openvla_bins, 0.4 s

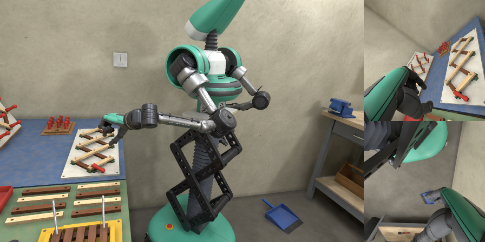R 306 107 1492, 85 47 -24, -30 81 50, 96, tips 15 -12 123, 21 106 124, 4 106 125, -13 107 122, -28 104 102. L -266 62 835, -57 75 35, 62 66 -42, 17, tips 15 -25 124, 15 -69 125, 6 -44 74, -10 -40 66, -21 -39 59. Base. Camera 557, 9 -94 -34

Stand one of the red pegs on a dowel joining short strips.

128 128 128 128 128 128 255 128 128 128 128 128 128 128 128 128 128 128 128 128 128 128 117 130 141 99 159 169 43 128 128 128 128 128 128 128 128 128 128 128 128 128 128 128 128 128 128
